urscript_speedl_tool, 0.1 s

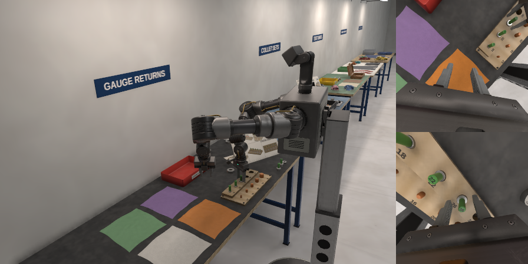R 226 929 1639, 0 100 0, -47 0 88, 48. L 5 772 1425, 5 94 35, 99 0 -13, 42. Base. Camera 985, -2 34 94, 100 5 0

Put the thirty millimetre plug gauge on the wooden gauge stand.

speedl(in_tool([0.000, 0.000, 0.000, 0.00, 0.00, 0.00]), a=5) # right
rq_move(140) # right
speedl(in_tool([0.000, 0.000, 0.000, 0.00, 0.00, 0.00]), a=5) # left
rq_move(157) # left
set_base([0.000, 0.000, 0.00])
